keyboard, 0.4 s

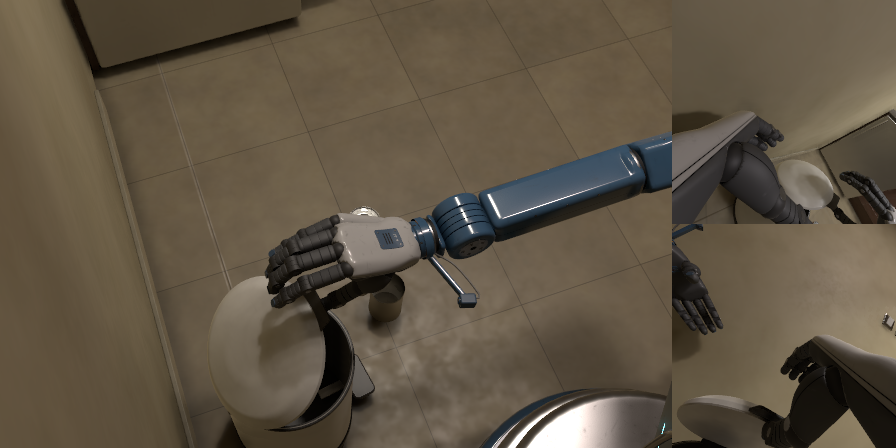R -50 1176 498, -78 57 -27, -54 -82 -19, 90, tips 21 10 176, 30 122 178, 6 122 178, -18 123 173, -39 126 155. L -72 1110 206, 8 33 94, 96 -27 1, 136, tips 21 15 175, 30 -148 177, 6 -149 178, -18 -150 173, -40 -147 146. Camera 1734, 0 88 47, 100 0 0

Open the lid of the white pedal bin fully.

R> a64 r60 s33 k1 j3 x3 thumb 0 1 0
